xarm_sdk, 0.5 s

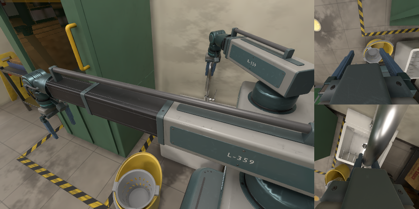R 331 -544 707, 7 -18 -98, -96 -28 -2, 24. L 793 169 702, 0 0 -100, 0 -100 0, 80. Camera 192 423 1200, 38 -69 -61, -90 -44 -5
right.set_servo_cartesian([331.2, -544.0, 706.6, -179.0, -11.3, -74.0])
right.set_gripper_position(254)
left.set_servo_cartesian([793.4, 169.1, 702.0, -179.9, -0.1, 0.0])
left.set_gripper_position(850)

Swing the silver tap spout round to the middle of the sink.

right.set_servo_cartesian([351.4, -543.2, 707.8, -179.5, -12.6, -78.1])
right.set_gripper_position(532)
left.set_servo_cartesian([793.2, 169.4, 702.4, -179.9, -0.1, 0.0])
